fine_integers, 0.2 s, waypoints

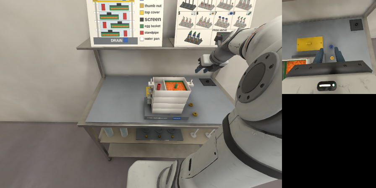R 533 -174 268, 55 2 -84, 2 -100 -1, 37. Base. Head 1 43. Camera 7 152 572, 73 2 -68, 2 -100 0
53289,-17442,26784,-29986,-242,-8944,3710,0,0,0,249,7520

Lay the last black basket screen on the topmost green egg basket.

56521,-21318,24218,-29909,-268,-9254,3710,5,4,-1,246,7520
